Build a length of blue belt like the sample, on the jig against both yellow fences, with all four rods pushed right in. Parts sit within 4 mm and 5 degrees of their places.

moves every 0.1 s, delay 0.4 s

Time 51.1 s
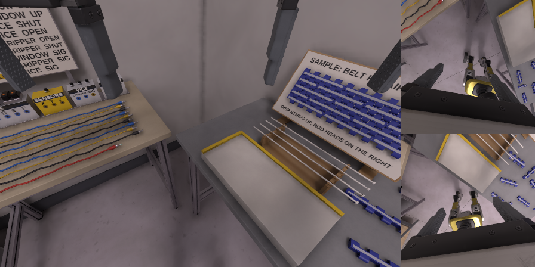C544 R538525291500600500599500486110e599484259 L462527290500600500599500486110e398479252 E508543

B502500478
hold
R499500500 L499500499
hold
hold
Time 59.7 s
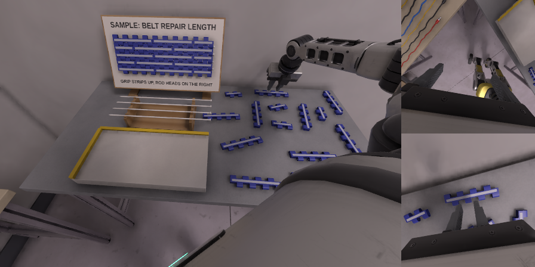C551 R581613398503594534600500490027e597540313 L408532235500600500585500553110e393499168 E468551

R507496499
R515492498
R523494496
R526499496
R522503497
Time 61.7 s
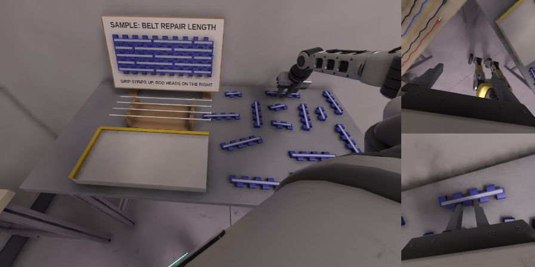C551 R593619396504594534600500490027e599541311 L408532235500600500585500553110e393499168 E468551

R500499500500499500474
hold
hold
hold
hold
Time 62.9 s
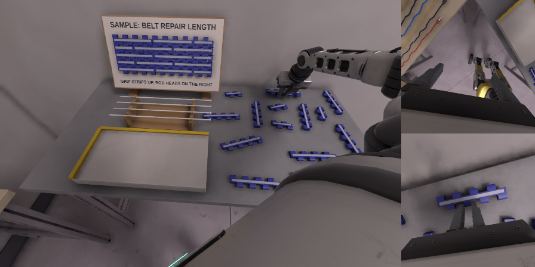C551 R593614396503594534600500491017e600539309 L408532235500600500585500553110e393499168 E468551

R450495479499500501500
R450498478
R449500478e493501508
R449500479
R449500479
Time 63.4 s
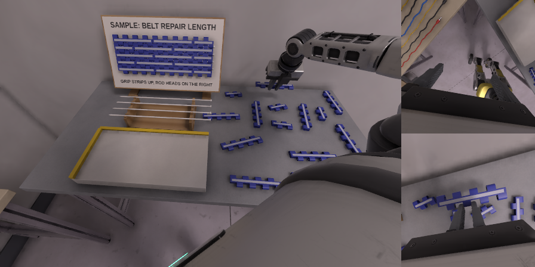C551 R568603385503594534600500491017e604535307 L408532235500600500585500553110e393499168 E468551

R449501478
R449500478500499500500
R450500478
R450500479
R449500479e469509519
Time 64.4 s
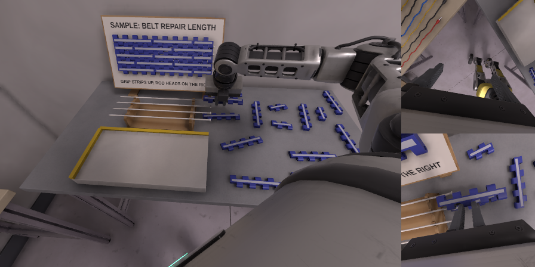C551 R515603362503594534600500492017e582544322 L408532235500600500585500553110e393499168 E468551

R449500478500499500500e452506508
R450500478
R450500479
R450500478
R449500478
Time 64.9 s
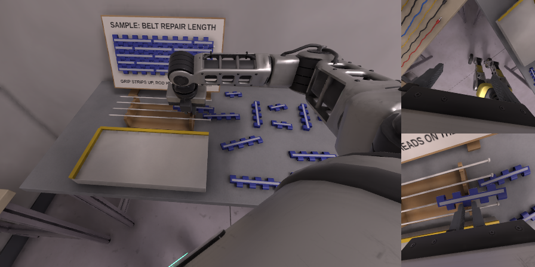C551 R484603349503594534600500492017e558550328 L408532235500600500585500553110e393499168 E468551

R449500479e449500490
R450500479e450497487
R450499478
R450501478
R452505479
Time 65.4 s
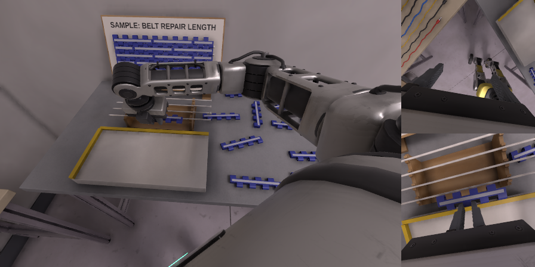C551 R459603338503594534600499492017e530552326 L408532235500600500585500553110e393499168 E468551

R457511482501499501500
R474517489
R491520496
R500513501
hold
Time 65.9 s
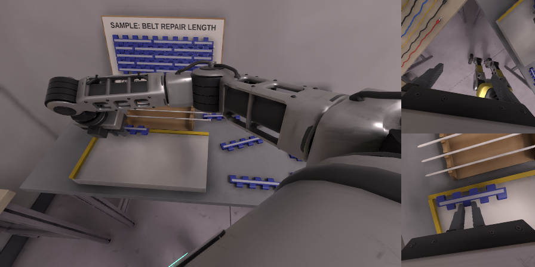C551 R433606327503594534600500493017e504552312 L408532235500600500585500553110e393499168 E468551

R500500500
hold
hold
R499501503499500499500
R498502505
R498501507
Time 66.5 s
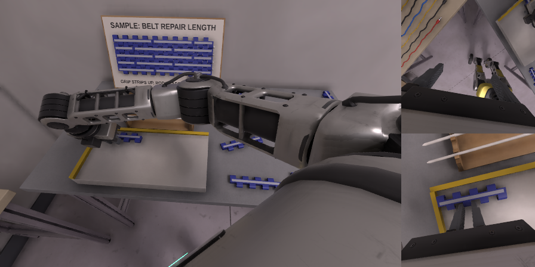C551 R431611326502594534600500493017e502554310 L408532235500600500585500553110e393499168 E468551

R499501508
R499501507
R498501504
R498501504
R498501503499500501510
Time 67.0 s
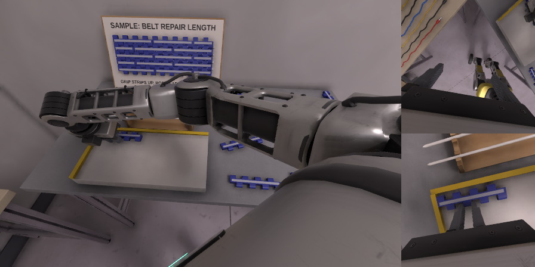C551 R430612329503594534600499493017e501554309 L408532235500600500585500553110e393499168 E468551

R498501503500500501509
R499502502500500500500
hold
R501499500
R501496499 L500500500
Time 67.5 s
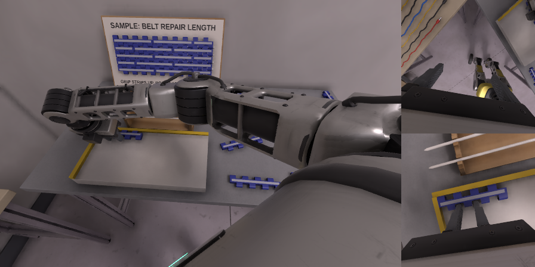C551 R430612330503594533600500493026e501554309 L408532235500600500585500553110e393499168 E468551

R503491498500499500500e503495506
R509484500499497500500e511493513
R518480503499495500500e522493520
R534484506498492500500e537498527
R547492508497490500500e553501530
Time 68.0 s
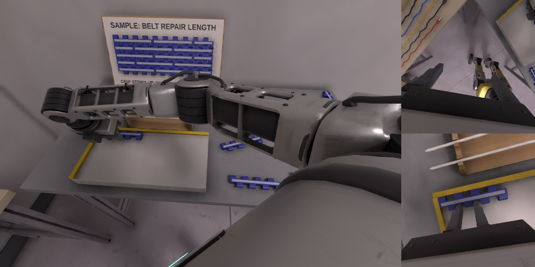C551 R431609329502594533600500495026e501553310 L408532235500600500585500553110e393499168 E468551

R553497509497489499500
R554500509497488499500
R555501509497488499500
R555501510497489499500
R554501510496489499500
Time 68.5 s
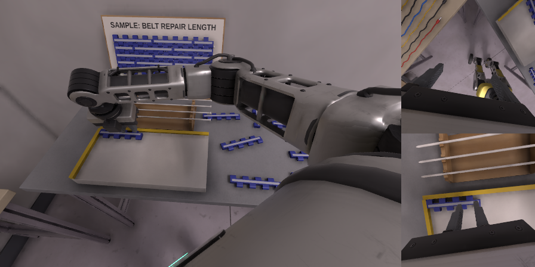C551 R450603333497595530600500509026e523551324 L408532235500600500585500553110e393499168 E468551

R554501510497488499500e558490501
R554501509497488498500
R554500509497489498500
R554500509497489499500
R554500509497489499500
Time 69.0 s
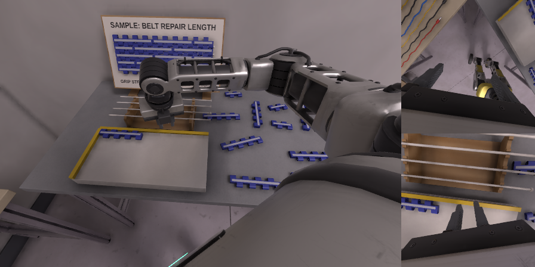C551 R483603339492597523594500534026e556550328 L408532235500600500585500553110e393499168 E468551

R554500510497489498500
R554501510497488498500
R554500510498488498500
R554500509498489498500
R554500509498489498500
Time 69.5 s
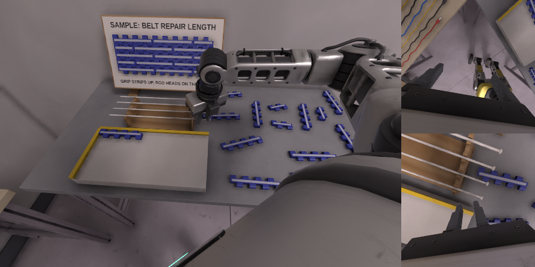C551 R509603343490598517586500551026e585543320 L408532235500600500585500553110e393499168 E468551

R555500510498488498500
R555500510498488498500
R554500510498488498500
R554500509498488497500
R555500509498488497500
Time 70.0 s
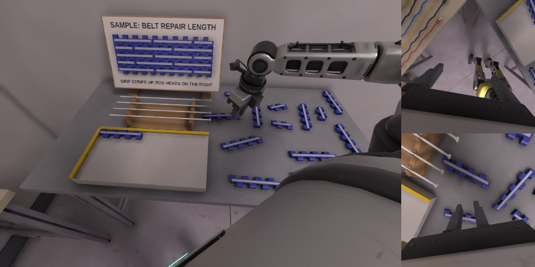C551 R539603349490599510573500569026e605534306 L408532235500600500585500553110e393499168 E468551

R555500510498488497500
R555500510498488497500
R555500509499488497500
R555501509499488497500
R555502510499488497500e503502496
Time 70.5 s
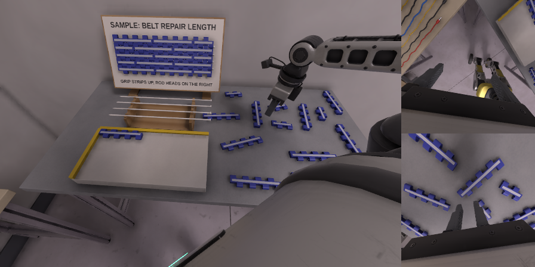C551 R569603354493600505556500583026e613526295 L408532235500600500585500553110e393499168 E468551

R553505510499488497500
R548514509499488498500
R542523507499489497500
R527525505500491497500
R511522502500494498500
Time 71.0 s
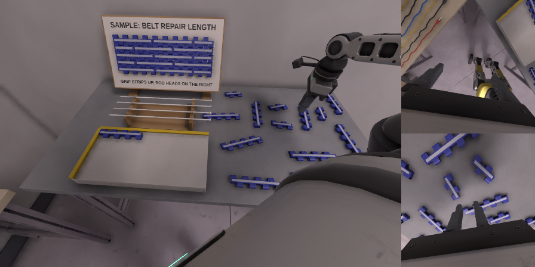C551 R602605360497600501534500594026e614525292 L408532235500600500585500553110e393499168 E468551

R503513500500497499500
hold
hold
hold
hold
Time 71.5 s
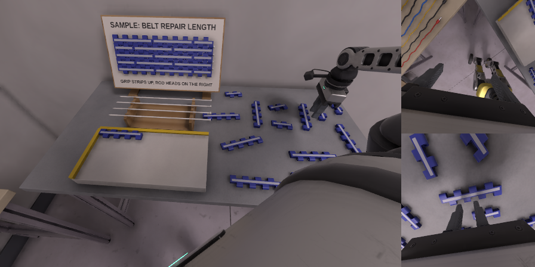C551 R612615361500600500522500598026e612529296 L408532235500600500585500553110e393499168 E468551

hold
R499500501
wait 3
R500506499
R500512499
R500513499
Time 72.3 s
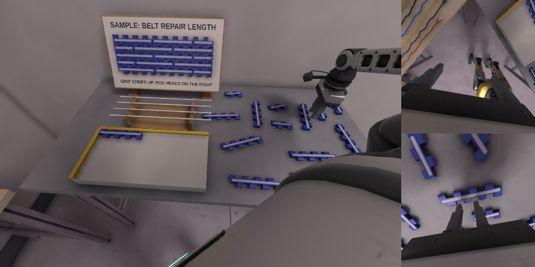C551 R612615362500600500522500597026e612529296 L408532235500600500585500553110e393499168 E468551

R500511500
R500507500
R500504500
hold
hold
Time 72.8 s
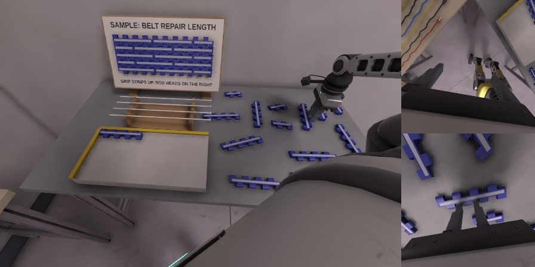C551 R612620361500600500522500597026e611530298 L408532235500600500585500553110e393499168 E468551

R500500500500500500474
hold
hold
hold
hold
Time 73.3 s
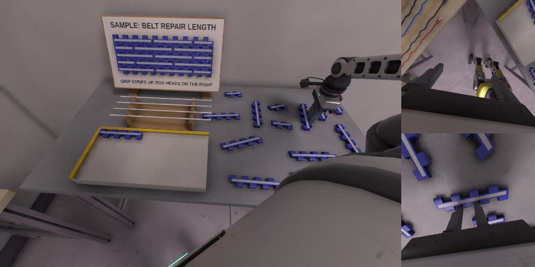C551 R612621361500600500522500597017e610531298 L408532235500600500585500553110e393499168 E468551

hold
R499486500500502500500
R496472499500504500500
R484465495500508500500
R470467492500511500500
R458476489500513500500
R451486487500514500500
R449494487500514500500
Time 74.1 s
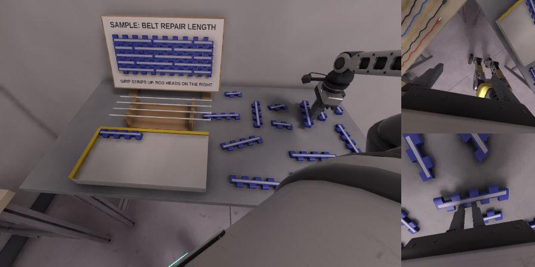C551 R610613361500600500527500596017e613527294 L408532235500600500585500553110e393499168 E468551

R448498487499514501500
R448500486499515501500
R448500486500515500500
R448500486500514500500
R448500486500514501500
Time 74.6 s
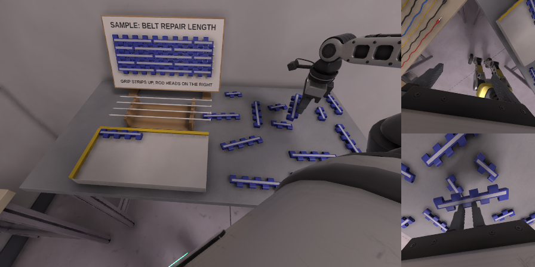C551 R586604354501600500550499587017e614525293 L408532235500600500585500553110e393499168 E468551

R448501487500514501500
R448500487500514500500
R448500487500514500500
R448500486500515501500e475513526
R448500486500515501500
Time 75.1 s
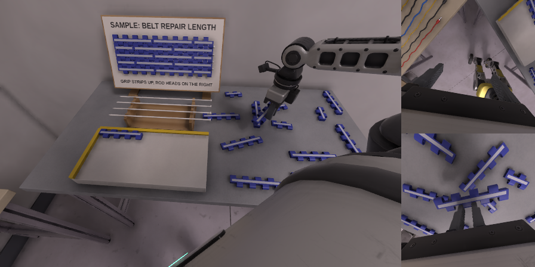C551 R554604346500600500573500568017e608531301 L408532235500600500585500553110e393499168 E468551

R449499487500514500500
R449500486499514500500
R448500486500514501500
R448500486500514501500
R448500486500514500500
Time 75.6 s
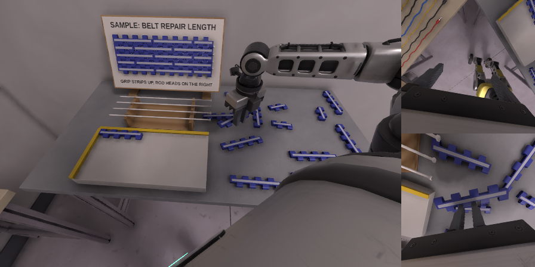C551 R526604338501600500589499547017e593540316 L408532235500600500585500553110e393499168 E468551

R448500487500514500500
R448500487500514500500e451509512
R449500487500514501500e450508508
R449501486501514501500e450506505
R451506487500514500500e451509500
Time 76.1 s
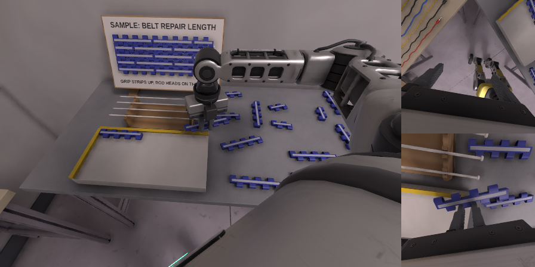C551 R497604331500600500598500522017e569548326 L408532235500600500585500553110e393499168 E468551

R457511489500512500500e457510496
R474516493500507501500
R491519497500503501500
R500513500
hold
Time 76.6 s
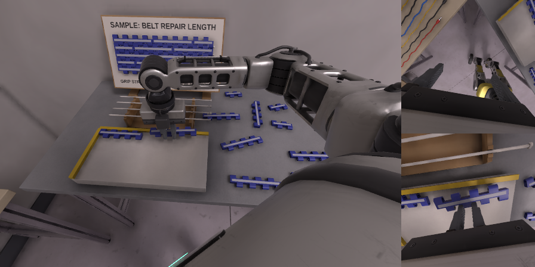C551 R471607324501600499600499496017e542553328 L408532235500600500585500553110e393499168 E468551

hold
hold
hold
hold
hold
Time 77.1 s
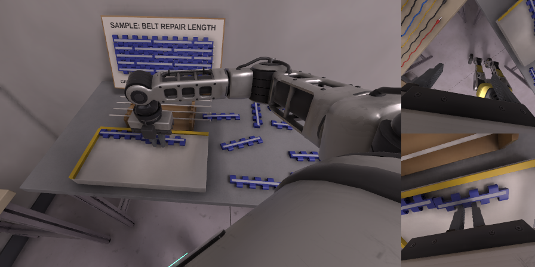C551 R468612323500600499600500493017e540556327 L408532235500600500585500553110e393499168 E468551

hold
R500501502
R499502506
R500501508
R500500508
R501501507
R500501504
hold
R500501502500500500510
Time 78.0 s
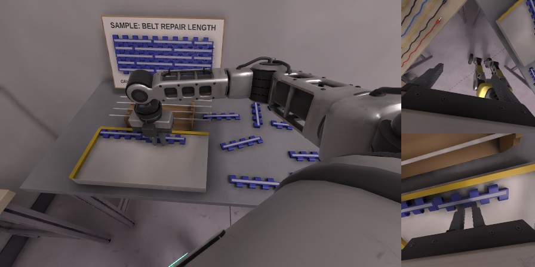C551 R468612326500600499600500493017e540555327 L408532235500600500585500553110e393499168 E468551

R500501502500500500509
R500500500
R501496499
R502491498
R507483501500499500500
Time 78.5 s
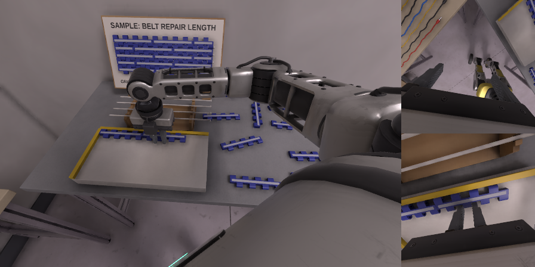C551 R468612327500600499600500493027e540555327 L408532235500600500585500553110e393499168 E468551

R516478506500498500500
R531482513500497500500
R545491518500496500500
R551497521500496500500e549489499
R552499520500496500500
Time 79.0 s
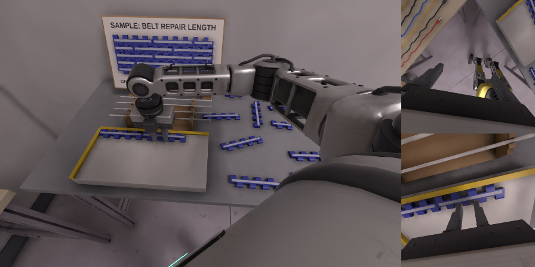C551 R471607327500600499600500494026e544553328 L408532235500600500585500553110e393499168 E468551

R551500520500496500500
R551500520500496499500
R551500521500496499500
R551500521500496500500
R551500521500496500500
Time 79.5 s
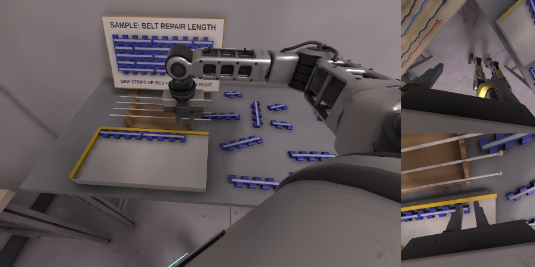C551 R496603337499600500600501501026e570547326 L408532235500600500585500553110e393499168 E468551

R552500521500496499500
R551500521500497499500
R551500520500497500500
R551500520500496500500
R552500521500496500500
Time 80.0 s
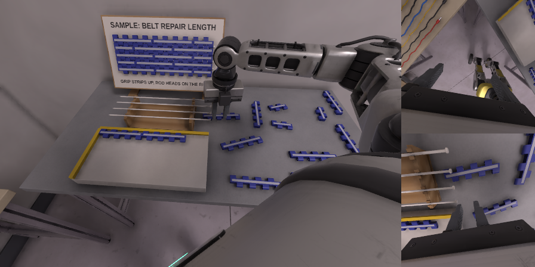C551 R524603349499600500600501509026e591541317 L408532235500600500585500553110e393499168 E468551

R551500521500496500500
R551500521500496499500
R551502521500496499500
R550505520500496500500
R546514518501496500500
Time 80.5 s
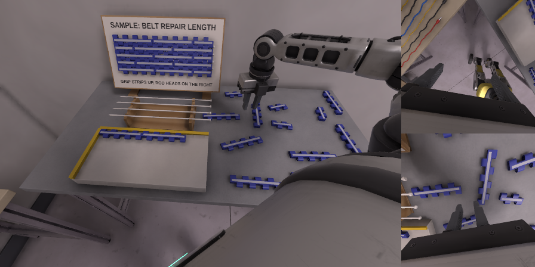C551 R555603362499600500599501517026e602536308 L408532235500600500585500553110e393499168 E468551

R539522516501496499500
R525525510500497499500
R511523504500498500500
R503514501
hold
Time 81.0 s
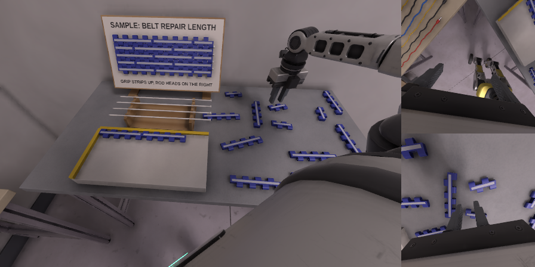C551 R579607371500600500597500523026e604535306 L408532235500600500585500553110e393499168 E468551

hold
hold
hold
R499500500
hold
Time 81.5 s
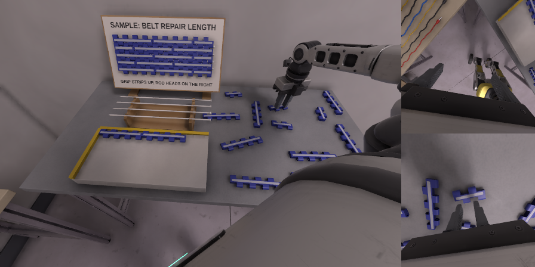C551 R583615373500600500597500526026e603537307 L408532235500600500585500553110e393499168 E468551

R499500501
hold
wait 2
R499506499
R499512499
R500513499e497500504
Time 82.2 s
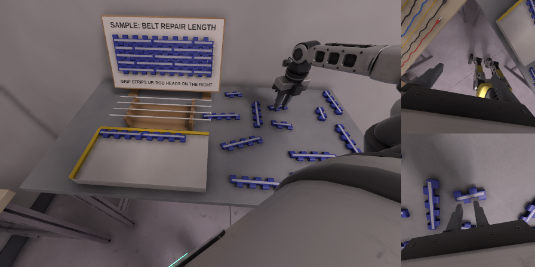C551 R583615373500600500597500526026e602537308 L408532235500600500585500553110e393499168 E468551

R501511499
R500507500
hold
R500502500
R500501500500500499474
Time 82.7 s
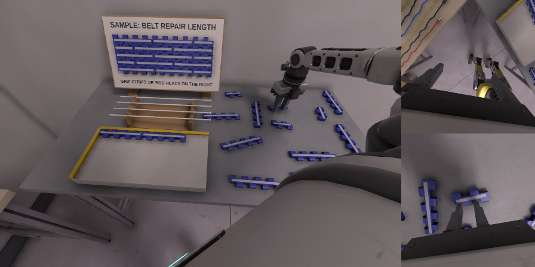C551 R583620373500600500597500526026e601538309 L408532235500600500585500553110e393499168 E468551

R500500500
hold
hold
hold
hold
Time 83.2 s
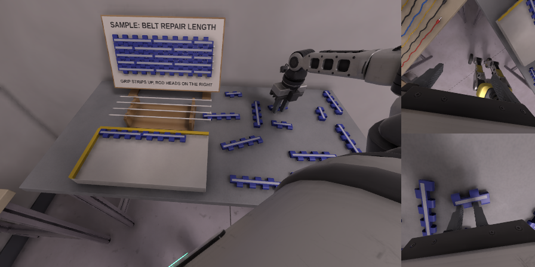C551 R583621373501600500597499526017e601538309 L408532235500600500585500553110e393499168 E468551

R500486500
R497472498500501500500
R486465491500503500500
R473467484500504500500
R463476478500505500500
R457486474500505501500
R455494473500504501500
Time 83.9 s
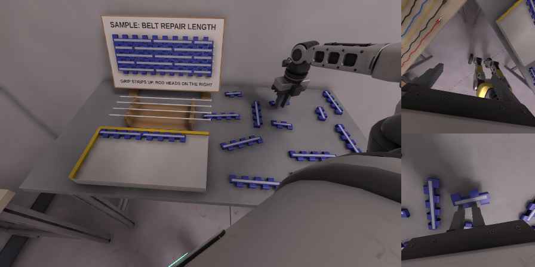C551 R580611371501600500597499524017e604535307 L408532235500600500585500553110e393499168 E468551

R454498473499504500500
R453500473499505500500
R454501473500505500500
R454501472500505501500
R454500472499505501500
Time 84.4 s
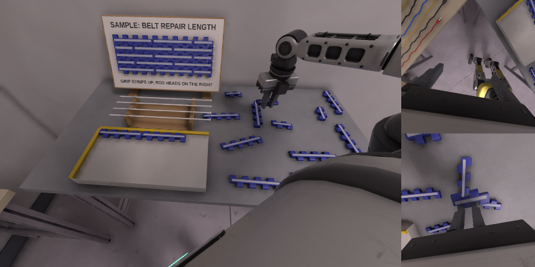C551 R557603358501600500599499516017e605533305 L408532235500600500585500553110e393499168 E468551

R454500472499505500500
R454500473500505500500e476510519
R454500473500504501500
R455500473500504501500
R454501472500505500500
